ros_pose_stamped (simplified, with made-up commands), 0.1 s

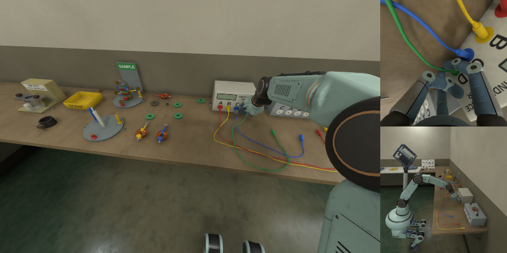R 674 10 851, 52 1 -86, 86 1 52, 19, tips 0 27 98, 12 2 141, -13 2 140. Base. Camera 100 223 1279, 70 11 -70, 15 -99 0
pose: {position: {x: 0.6740, y: 0.0100, z: 0.8510}, orientation: {x: 0.677, y: 0.686, z: 0.193, w: 0.187}}
gripper: {position: 0.0188}
thumb: {thumb_x: 0.0000, thumb_y: 0.0268, thumb_z: 0.0980}
index: {index_x: 0.0121, index_y: 0.0016, index_z: 0.1405}
middle: {middle_x: -0.0132, middle_y: 0.0018, middle_z: 0.1400}
base: {forward: 0.0000, left: 0.0000, turn_left: 0.000}

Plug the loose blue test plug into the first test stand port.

pose: {position: {x: 0.6741, y: 0.0097, z: 0.8516}, orientation: {x: 0.677, y: 0.686, z: 0.193, w: 0.187}}
gripper: {position: 0.0294}
thumb: {thumb_x: 0.0000, thumb_y: 0.0278, thumb_z: 0.1000}
index: {index_x: 0.0201, index_y: 0.0086, index_z: 0.1445}
middle: {middle_x: -0.0212, middle_y: 0.0098, middle_z: 0.1440}
